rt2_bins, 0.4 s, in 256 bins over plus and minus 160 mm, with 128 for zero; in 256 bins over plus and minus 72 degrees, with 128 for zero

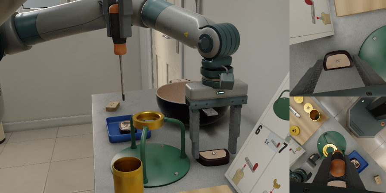R 442 -139 318, 0 -1 -100, -59 81 0, 29. L 646 -170 30, 0 0 -100, -100 4 0, 81. Base. Camera 378 -755 383, 17 93 -32, 98 -19 -4

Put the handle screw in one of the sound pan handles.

0 128 128 128 128 128 128 255 128 131 124 128 128 128 81 128 128 128
